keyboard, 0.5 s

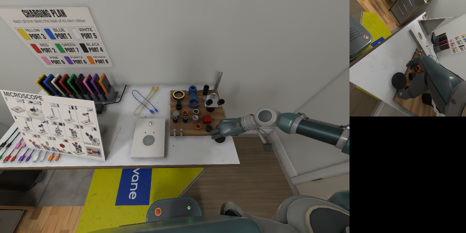R 230 582 301, -1 96 27, -100 2 -8, 78, tips 15 0 125, 24 93 126, 6 93 126, -10 40 66, -22 39 60. Base. Head -6 55. Camera 639, 0 81 58, 100 1 0

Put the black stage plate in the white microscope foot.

> f37 w10 x16 thumb 0 5 0 index 0 -7 0 middle 0 -7 0
